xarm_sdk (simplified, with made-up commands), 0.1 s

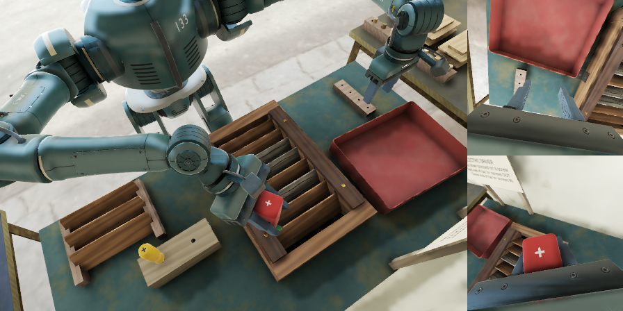R 590 2 253, 59 39 -71, 56 -83 1, 42. L 449 423 188, 0 1 -100, 0 -100 -1, 56. Base. Camera 694 -105 743, -46 19 -87, 51 85 -8
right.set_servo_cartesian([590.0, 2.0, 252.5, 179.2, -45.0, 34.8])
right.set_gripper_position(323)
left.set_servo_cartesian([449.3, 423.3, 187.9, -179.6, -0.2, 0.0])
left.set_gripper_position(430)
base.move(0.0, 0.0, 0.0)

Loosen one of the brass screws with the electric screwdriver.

right.set_servo_cartesian([591.4, 1.9, 238.5, 179.5, -44.5, 34.5])
right.set_gripper_position(247)
left.set_servo_cartesian([450.5, 423.3, 186.7, -179.6, -0.1, 0.0])
base.move(-0.1, 0.0, 0.0)
